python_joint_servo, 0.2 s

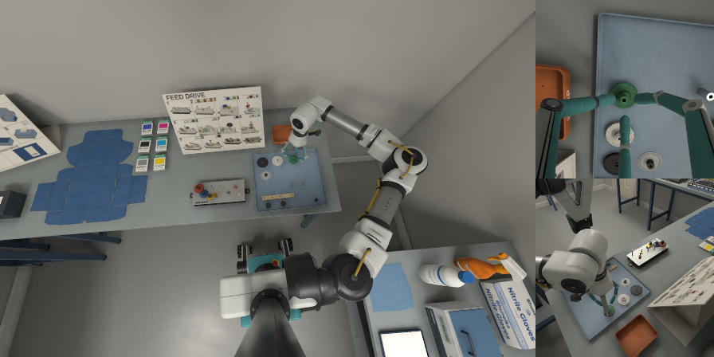R joints 95 47 -95 91 -89 85 69, 567 -197 856, -1 1 -100, -90 43 1, 30, tips 0 -22 200, 19 11 199, -18 11 199. Torso joints 292. Base. Camera 107 -16 1790, 36 -4 -93, -12 -99 0
arm.servo_j([1.667, 0.823, -1.665, 1.581, -1.562, 1.486, 1.198])
arm.gripper.move(0.030)
arm.move_thumb(0.000, -0.022, 0.200)
arm.move_index(0.019, 0.011, 0.199)
arm.move_middle(-0.018, 0.011, 0.199)
torso.move(0.292)
base.move(0.000, 0.000, 0.000)

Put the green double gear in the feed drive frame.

arm.servo_j([1.655, 0.824, -1.669, 1.581, -1.573, 1.473, 1.197])
arm.move_index(0.018, 0.011, 0.200)
